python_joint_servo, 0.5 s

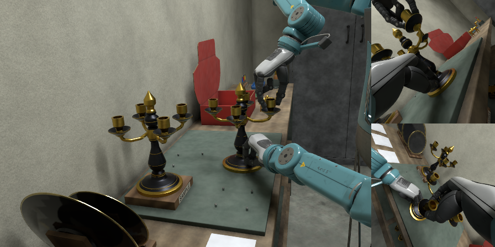R joints 117 22 -113 136 53 -66 98, 359 -17 198, -1 -1 -100, 88 48 -1, 15, tips 11 26 124, 17 66 126, 6 45 63. L joints 18 38 -57 111 -12 -8 43, 406 19 40, 41 -51 -76, -47 59 -65, 0, tips 13 -45 122, 19 -52 125, 4 -50 125. Torso joints 318. Camera 288 810 408, 34 -89 -30, -94 -33 -8
right.servo_j([2.037, 0.387, -1.974, 2.381, 0.917, -1.153, 1.704])
right.gripper.move(0.015)
right.move_thumb(0.011, 0.026, 0.124)
right.move_index(0.017, 0.066, 0.126)
right.move_middle(0.006, 0.045, 0.063)
left.servo_j([0.313, 0.670, -0.988, 1.930, -0.206, -0.146, 0.744])
left.gripper.move(0.000)
left.move_thumb(0.013, -0.045, 0.122)
left.move_index(0.019, -0.052, 0.125)
left.move_middle(0.004, -0.050, 0.125)
torso.move(0.318)

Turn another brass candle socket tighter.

right.servo_j([2.229, 0.461, -2.226, 2.231, 1.334, -0.404, 0.618])
right.gripper.move(0.027)
right.move_thumb(0.015, 0.018, 0.124)
right.move_index(0.015, 0.075, 0.125)
right.move_middle(0.006, 0.043, 0.073)
left.servo_j([0.320, 0.667, -0.997, 1.915, -0.202, -0.151, 0.745])
left.move_thumb(0.016, -0.057, 0.117)
left.move_index(0.019, -0.038, 0.120)
left.move_middle(0.005, -0.045, 0.123)
torso.move(0.316)
